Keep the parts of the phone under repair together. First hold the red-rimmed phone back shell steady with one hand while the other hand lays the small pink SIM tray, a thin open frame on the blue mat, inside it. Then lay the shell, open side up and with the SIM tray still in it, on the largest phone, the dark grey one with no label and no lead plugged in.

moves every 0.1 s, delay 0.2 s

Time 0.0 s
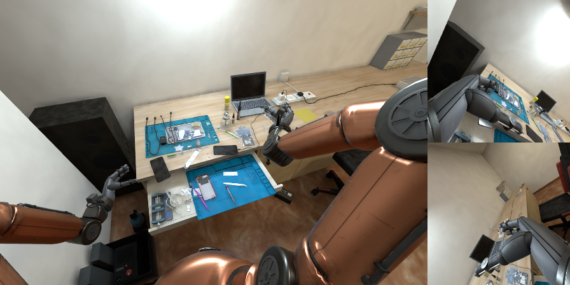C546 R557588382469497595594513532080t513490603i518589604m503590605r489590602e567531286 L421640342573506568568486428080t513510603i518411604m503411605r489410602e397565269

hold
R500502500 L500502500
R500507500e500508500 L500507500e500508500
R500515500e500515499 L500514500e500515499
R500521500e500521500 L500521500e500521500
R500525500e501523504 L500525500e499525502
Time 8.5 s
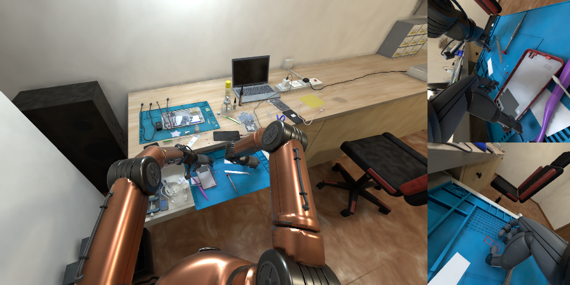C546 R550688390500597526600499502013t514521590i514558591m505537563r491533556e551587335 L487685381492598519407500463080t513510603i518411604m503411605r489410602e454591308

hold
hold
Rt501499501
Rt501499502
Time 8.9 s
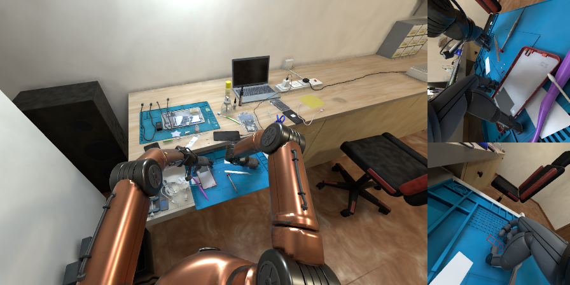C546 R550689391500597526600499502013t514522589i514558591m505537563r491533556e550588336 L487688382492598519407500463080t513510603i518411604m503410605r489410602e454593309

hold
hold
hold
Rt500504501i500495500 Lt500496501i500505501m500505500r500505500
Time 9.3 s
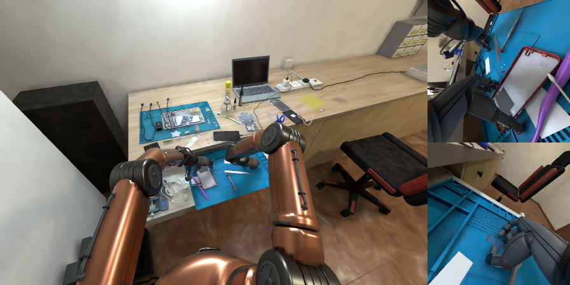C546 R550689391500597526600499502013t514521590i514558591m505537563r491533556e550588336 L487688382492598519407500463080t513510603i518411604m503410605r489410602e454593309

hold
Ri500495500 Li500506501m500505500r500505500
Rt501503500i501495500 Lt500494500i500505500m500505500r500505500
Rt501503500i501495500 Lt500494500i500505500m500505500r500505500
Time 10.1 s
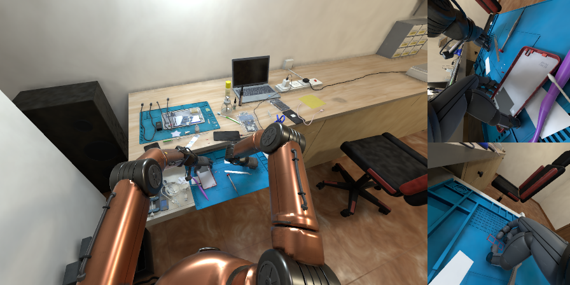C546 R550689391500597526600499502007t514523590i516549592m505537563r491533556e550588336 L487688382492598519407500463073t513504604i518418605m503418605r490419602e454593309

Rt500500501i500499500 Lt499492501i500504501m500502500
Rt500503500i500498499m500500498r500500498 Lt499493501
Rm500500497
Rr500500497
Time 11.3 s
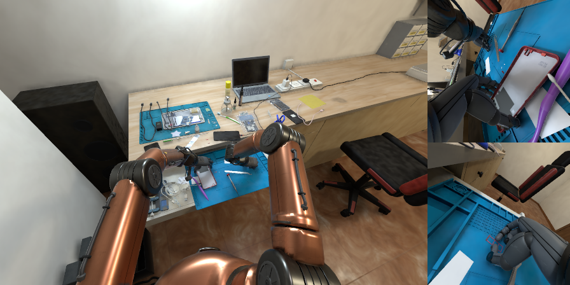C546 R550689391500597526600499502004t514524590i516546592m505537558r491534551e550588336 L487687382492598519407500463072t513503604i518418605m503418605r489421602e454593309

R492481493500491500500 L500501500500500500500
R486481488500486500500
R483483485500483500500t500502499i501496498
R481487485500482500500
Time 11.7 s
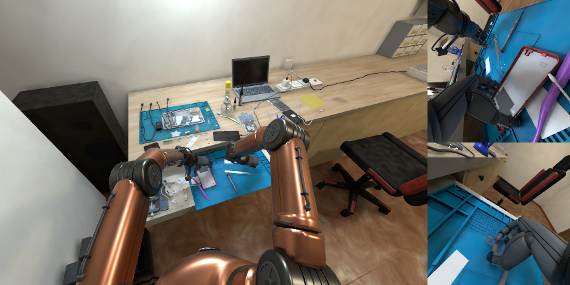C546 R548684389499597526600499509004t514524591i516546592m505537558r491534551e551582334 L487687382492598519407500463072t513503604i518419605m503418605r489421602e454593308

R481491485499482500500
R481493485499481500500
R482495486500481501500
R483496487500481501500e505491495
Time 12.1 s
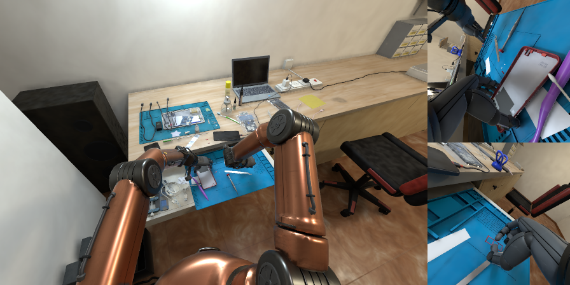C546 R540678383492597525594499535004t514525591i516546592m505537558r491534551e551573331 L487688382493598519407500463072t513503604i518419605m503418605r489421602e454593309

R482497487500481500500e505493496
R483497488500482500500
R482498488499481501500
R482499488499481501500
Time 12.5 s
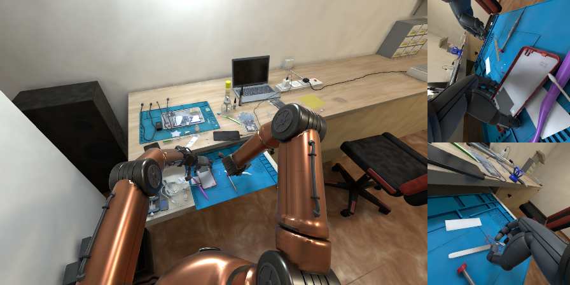C546 R532676377486597522580498560004t514525591i516546592m505537558r491534551e552568329 L487687382493598519407500463072t513503604i518419605m503418605r489421602e454593309

R482499489500481500500
R481500489500481500500
R481501489500481501500 Lt501493501
R480501489500481501500
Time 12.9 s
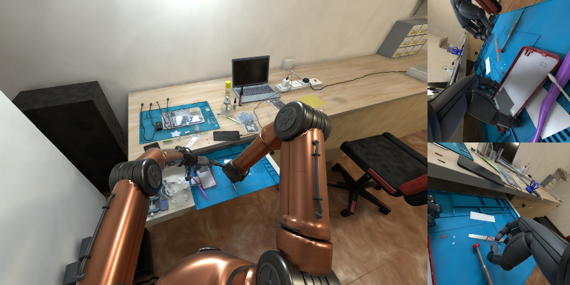C546 R524676372480597516560499580004t514525591i516546592m505537558r491534551e553566328 L487687382493598519407500463072t513503604i518419605m503418605r489421602e454593309

R479502490500481500500
R478503490500481500500
R477504491500481501500
R475505492500481501500
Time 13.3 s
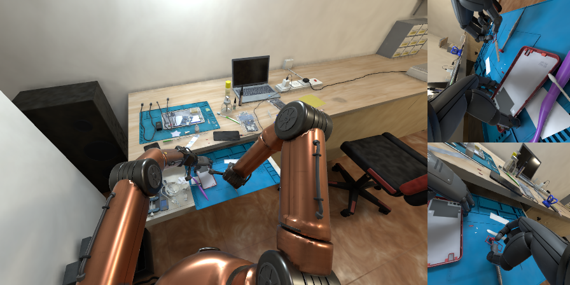C546 R516676367476597510535499594004t514525591i516546592m505537558r491534551e553566328 L487687382493598520407500463072t513503604i518419605m503418605r489421602e454593309

R473507494500482500500e496510505
R471510497500484500500e493513507
R473511501500488500500e489514508
R477511505
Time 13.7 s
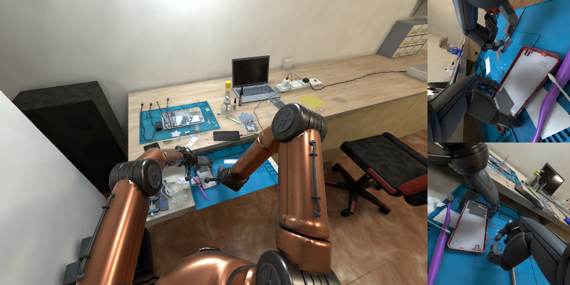C546 R505678363474597503508499600004t514525591i516546592m505537558r491534551e552569329 L487687382493598520407500463072t513503604i518419605m503418605r489421602e454593309

R485509505
R494505502
hold
hold
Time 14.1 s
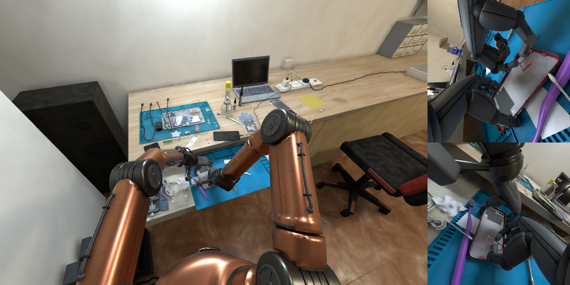C546 R495683364474597501497499600004t514525591i516546592m505537558r491534551e547575332 L487688382493598520407500463072t513503604i518419605m503418605r489421602e454593309

hold
hold
hold
hold
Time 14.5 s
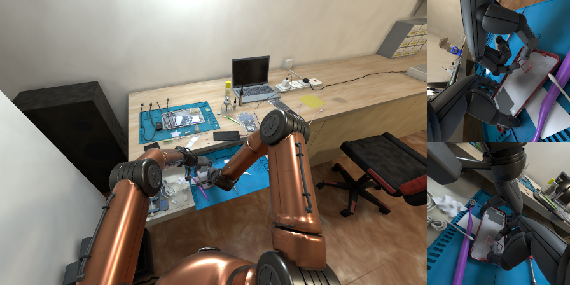C546 R495684364474597501497499600004t514525591i516546592m505537558r491534551e547575333 L487688382493598520407500463072t513503604i518419605m503418605r489421602e454593309

hold
R500505504
R499510507i500497499 Lt499493501
R500512506
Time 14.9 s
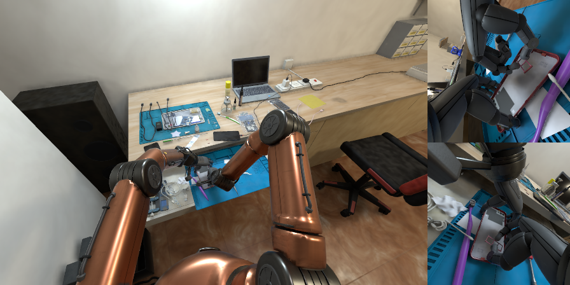C546 R495684364474597501497499600004t514525591i516546592m505537558r491534551e547575333 L487688382493598520407500463072t513503604i518419605m503418605r489421602e454593309

R500510502
R500505501
hold
hold
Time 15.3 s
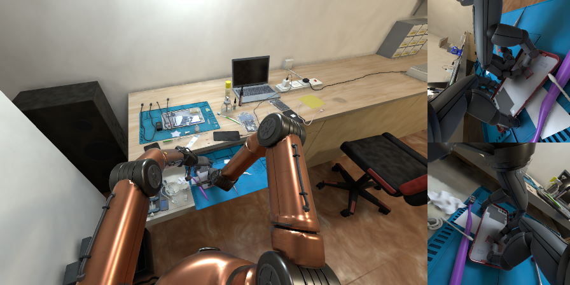C546 R495688367474597501497499600004t514525591i515546593m505537558r491534551e546579334 L487688382493598520407500463072t513503604i518419605m503418605r489421602e454593309

hold
hold
Rt500501499i500499499
Rt500499500i500501500
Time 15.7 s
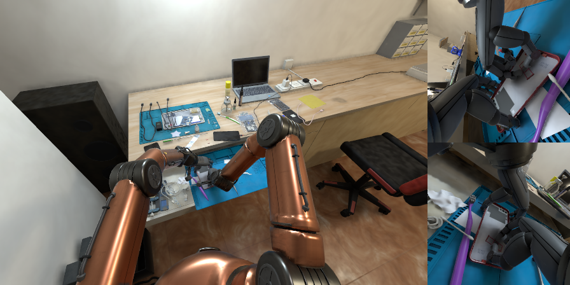C546 R495688367474597501497499600004t514525591i515546593m505537558r491534551e546580334 L487688382493598520407500463072t513503604i518419605m503418605r489421602e454593309

Rt500497500i500503500
Rt499494501i499505500
Rt500497500i499505500
Rt500501500
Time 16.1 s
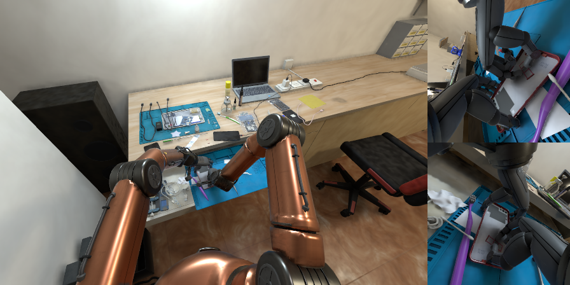C546 R495688367474597501497499600005t514524591i515547593m505537558r491534551e546580334 L487688382493598520407500463072t513503604i518419605m503418605r489421602e454593309

hold
Rt500503500
Rt500501500
hold
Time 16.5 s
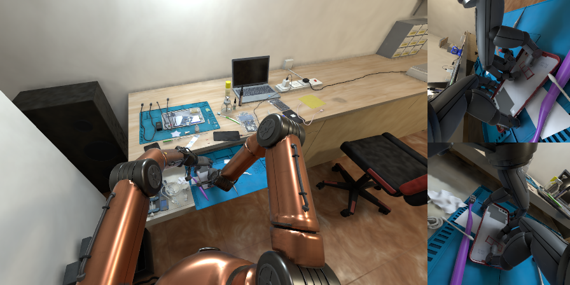C546 R495688367474597501497499600009t514523591i515552593m505537558r491534551e546579334 L487688382493598520407500463072t513503604i518419605m503418605r489421602e454593309

hold
hold
R500497500
R501492500
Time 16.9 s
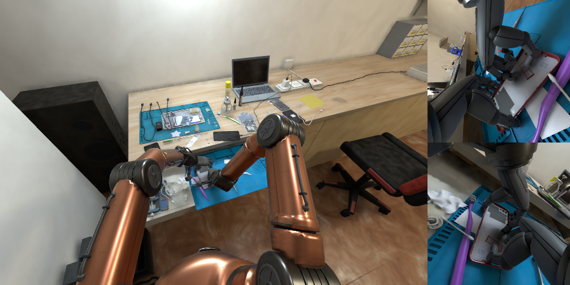C546 R495688367474597501497499600008t514524591i515552593m505537558r491534551e546580334 L487688382493598520407500463072t513503604i518419605m503418605r489421602e454593309

R505484498500500501500i499504500m500500502r500500501
R511478497501500502500i500503499r500499503
R519474498505501507500m500500503 Lt501493501
R525472499509503512500m500500503r500500503
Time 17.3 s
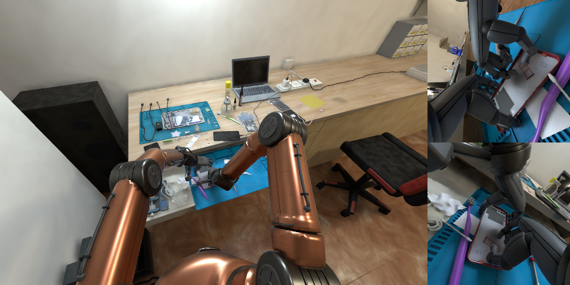C546 R495685366474596501497499600008t514524591i515553593m505537558r491534551e547576333 L487688382493598519407500463072t513503604i518419605m503418605r489421602e454593308

R527475500511503514500r500500502
R526478501511503515500
R526480503512503515500t500501500
R526482504512503515500
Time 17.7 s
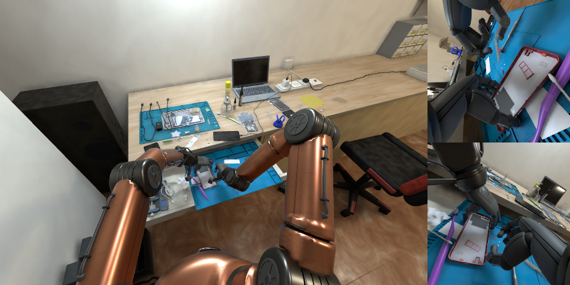C546 R503675366463592510501489599009t514524591i515555592m505536561r491534554e564572328 L487688382493598520407500463072t513503604i518419605m503418605r489421602e454593309

R527484505512504515500e541516481
R529484506512504514500e539517479
R531484507512503513500e533514479
R531484508511502512500e528510479
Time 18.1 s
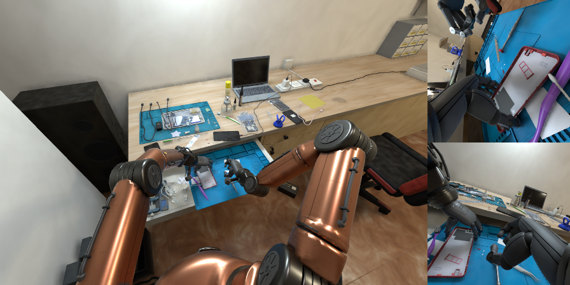C546 R516665368444577530511471595008t514524591i515555592m505536562r491534555e582577320 L487688382493598520407500463072t513503604i518419605m503418605r489421602e454593309

R520490506507501508500
R508496502503501503500
hold
hold
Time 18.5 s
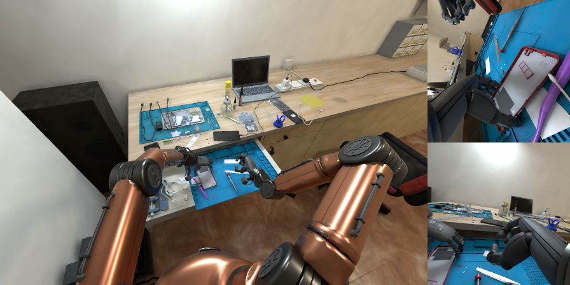C546 R527658372434562542519460590008t514525591i515555592m505536562r491534555e593580312 L487687382493598520407500463072t513503604i518419605m503418605r489421602e454593309

hold
hold
hold
hold
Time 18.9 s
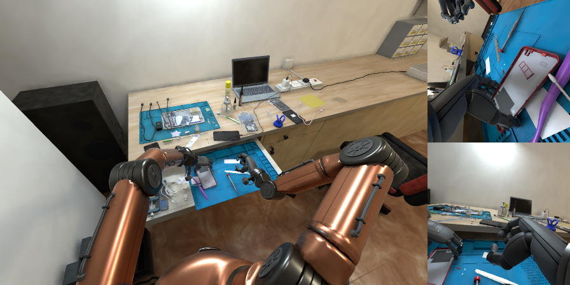C546 R528658372434562543520459589008t514525591i515555592m505536562r491534555e594581312 L487687382493598520407500463072t513503604i518419605m503418605r489421602e454593309

hold
Lt499493501r501501500
hold
hold
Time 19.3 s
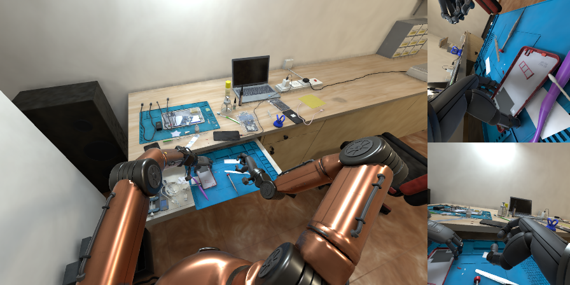C546 R528658372434562543520459589008t514525591i515555592m505536562r491534555e594581312 L487687382493598520407500463072t513503604i518419605m503418605r489421602e454593309

hold
hold
hold
hold
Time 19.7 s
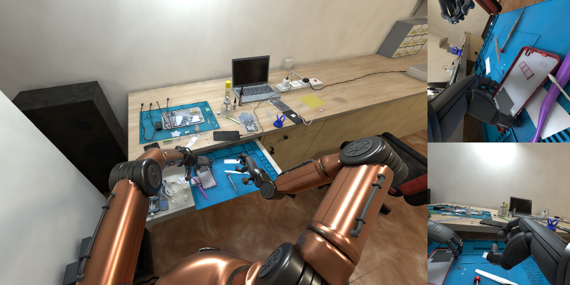C546 R528658372434562543520459589008t514525591i515555592m505536562r491534555e594581312 L487687382493598520407500463072t513503604i518419605m503418605r490421602e454593309

hold
L501497500t500491501i500504500m500503500r500501500
L501492501t501487501i500506500m500504500
L502483501r499502501
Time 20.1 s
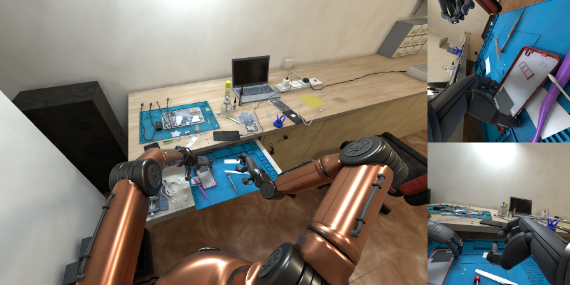C546 R528658372434562543520459589008t514525591i515555592m505536562r491534555e594581312 L487687382493598520407500463072t513503604i518419605m503418605r490421602e454593309

L502476501i499507501
L499467502
L494461503500499500500t500488501r501500500
L486457504500497500500
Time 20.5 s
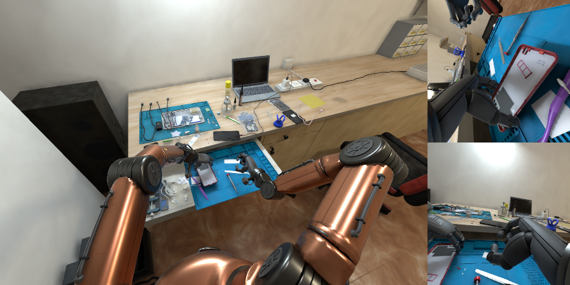C546 R528658372434562543520459589008t514525591i515555592m505536562r491534555e594581312 L488683382492598519407500463071t513502604i518419605m503418605r490422602e455588308

L478456506500496500500
L471459507499495500500
L464465507499494500500
L458471508500493500500e482487494
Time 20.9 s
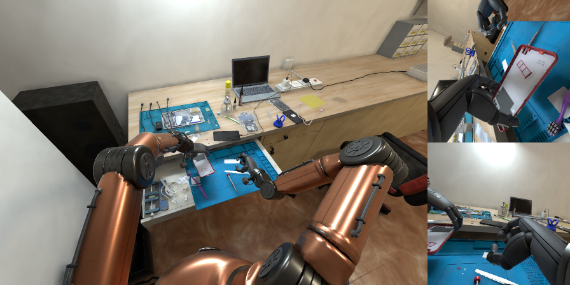C546 R528658372434562543520459589008t514525591i515555592m505536562r491534555e594581312 L482663384492598520409500459071t513502604i517419605m503418605r490422602e454575305

L454477508500492500500
L451483509500492500500
L451489509500493500500
L450494509500494500500
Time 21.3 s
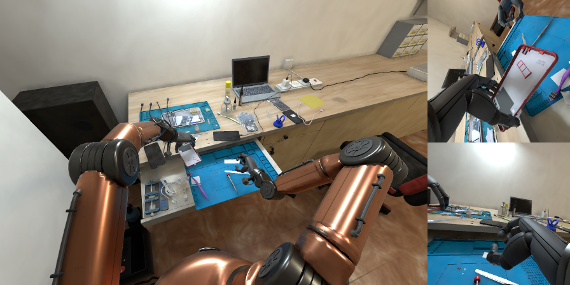C546 R528658372434562543520459589008t514525591i515555592m505536562r491534555e594581312 L464651387490598518413500450071t513502604i517419605m503418605r490422602e448569302

L450499508500494500500
L454504508500495500500
L460507507500497500500
L468509506
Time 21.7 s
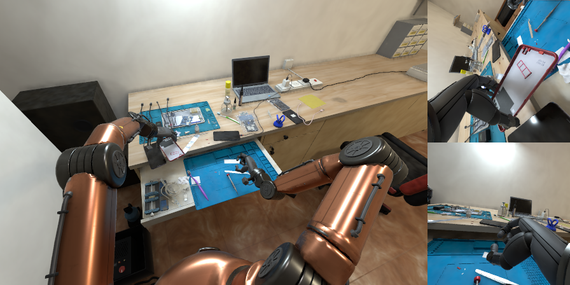C546 R528658372434562543520459589008t514525591i515555592m505536562r491534555e594581312 L443648391488598517419500442071t513502604i517419605m503418605r490422602e440573302

L476509504
L487506502t499488501i501508501m500505501r499500500
hold
hold
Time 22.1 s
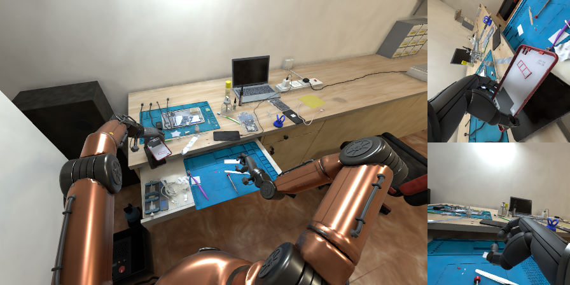C546 R528658372434562543520459589008t514525591i515555592m505536562r491534555e594581312 L429651394488598516420500440071t513502604i517419605m503418605r490422602e434584304

hold
hold
L492507500501501500500
L486514499502502501500
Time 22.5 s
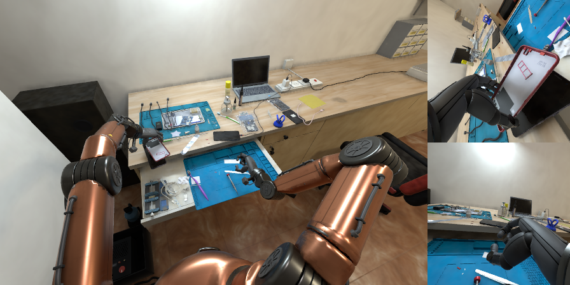C546 R528658372434562543520459589008t514525591i515555592m505536562r491534555e594581312 L428652394488598516420500440071t512502604i518419605m503418606r489422602e433586304

L487518499502502501500
L493516500
L496514499
L498512499500501500500
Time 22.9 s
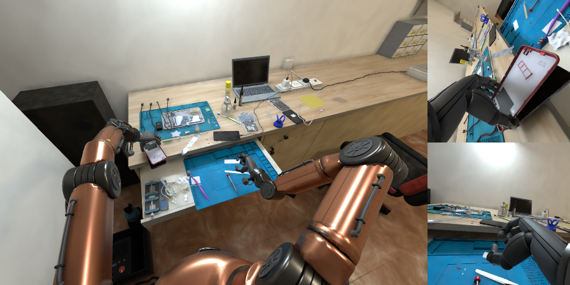C546 R528658372434562543520459589008t514525591i515555592m505536562r491534555e594581312 L423658394487597519419501442071t512502604i518419605m503418606r489422602e431591304

L499510500
L500508500
Lt501488501i499507501
hold
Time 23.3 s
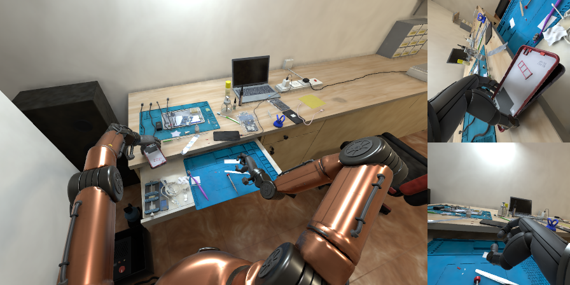C546 R528658372434562543520459589008t514525591i515555592m505536562r491534555e594581312 L422663394487597519418501443071t512502604i518419605m503418606r489422602e430596304

hold
hold
Lt500494501i500504501m500502500
Lt499500500i501500500m501500500
Lt500502500i500498500m500498500r500498500
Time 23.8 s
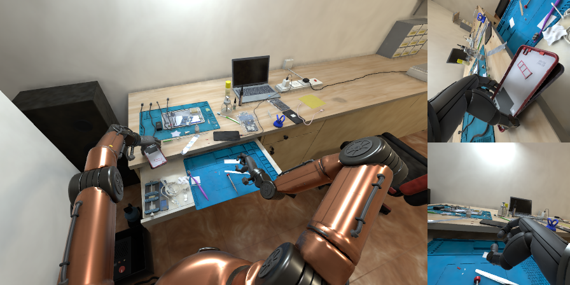C546 R528658372434562543520459589008t514525591i515555592m505536562r491534555e594581312 L423663394487597519418501443071t513502604i518419605m503418606r489422602e430597304

L500501500t500504500i500495500m500496500r500495500
Lt500507499i500494500m500493500r500489500
Li500493499
hold
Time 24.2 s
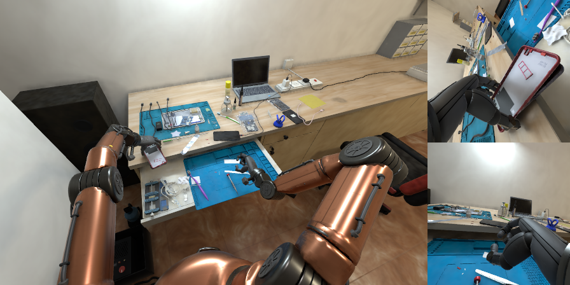C546 R528658372434562543520459589008t514525591i515555592m505536562r491534555e594581312 L422663394487597519418501443076t513505604i518416605m503416606r489420603e430597304

Li500499500
hold
hold
hold
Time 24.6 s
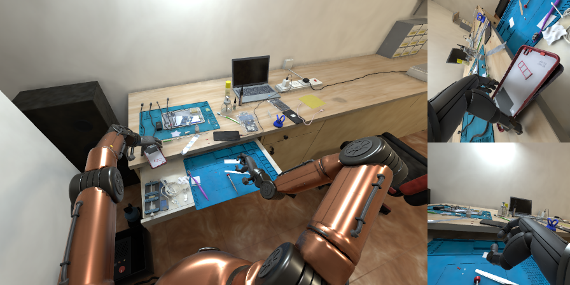C546 R528658372434562543520459589008t514525591i515555592m505536562r491534555e594581312 L422664394487597519418501442080t512511603i518410604m504411606r489411603e430597304

hold
L500495500
L500489500
L500481498501500499500
L498474495502501498500e493472494
L494471490505502494500
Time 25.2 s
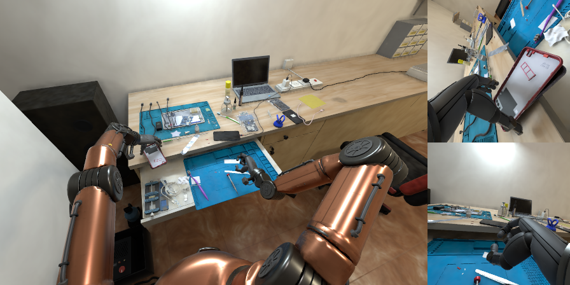C546 R528658372434562543520459589008t514525591i515555592m505536562r491534555e594581312 L423661394488597519418501443080t512511603i518411604m504411606r489411603e430596304

L490472485508503490500
L489475482510504487500
L489478481511505485500
L488481480511505484500
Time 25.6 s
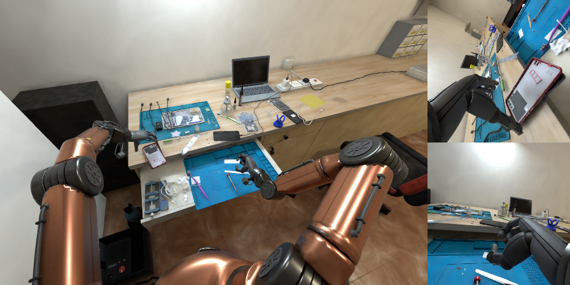C546 R528658372434562543520459589008t514525591i515555592m505536562r491534555e594581312 L420649390499596528417515446080t512511603i518411604m504410606r489410603e424583300

L487483479511505484500
L487485479510505485500
L486486478510505485500
L486486476509505485500
